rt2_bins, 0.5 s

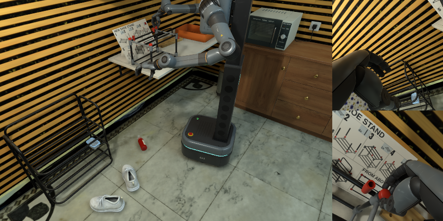R 622 -294 1045, 0 0 -100, 95 -30 0, 18, tips 17 30 123, 25 65 125, 6 63 125, -14 58 121. L 398 418 955, 40 -1 -92, -92 1 -40, 60, tips 17 -9 124, 27 -85 125, 6 -85 125, -16 -85 121. Base. Camera -220 1557 1642, 31 -74 -60, -93 -37 -2

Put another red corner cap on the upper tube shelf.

0 128 128 124 128 128 128 247 128 122 129 129 131 129 128 129 129 128 128 128 128 128 128 128 128 128 96 128 128 128 128 128 128 128 128 128 128 128 128 128 128 128
